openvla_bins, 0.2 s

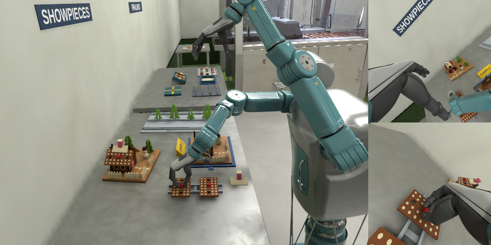R -11 248 1159, 5 92 39, -100 3 7, 10, tips 15 33 124, 24 58 125, 6 59 125. L 100 -234 1016, 0 92 39, 100 2 -5, 96, tips 15 12 123, 21 -106 124, 4 -106 125. Base. Camera 711, -6 -92 -39

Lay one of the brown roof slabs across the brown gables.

128 124 126 128 128 128 0 128 128 128 128 127 128 128 126 127 128 128 128 128 128 128 255 128 128 128 128 128 128 128 128 128 128 128 128
